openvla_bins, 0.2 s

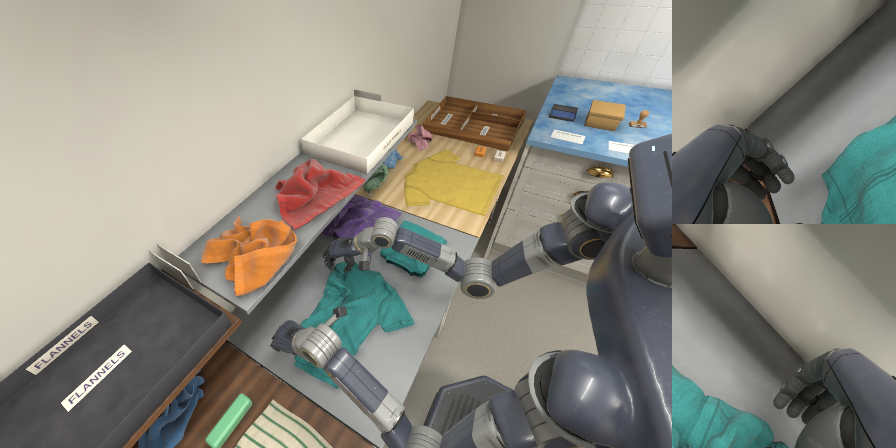R 8 143 1088, -7 66 75, -95 -26 15, 34, tips 15 22 124, 21 71 125, 4 72 125, -12 72 122, -28 74 109. L -107 332 908, 2 66 75, 78 47 -43, 35, tips 15 -22 124, 21 -72 125, 4 -73 125, -12 -73 122, -28 -74 109. Base. Camera 978, -8 -70 -71

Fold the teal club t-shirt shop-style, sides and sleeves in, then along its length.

114 143 126 128 127 127 89 128 128 128 128 128 128 128 128 128 128 128 128 128 128 128 134 126 142 128 130 131 94 128 128 128 128 128 128 128 128 128 128 128 128 128 128 128 128 128 128
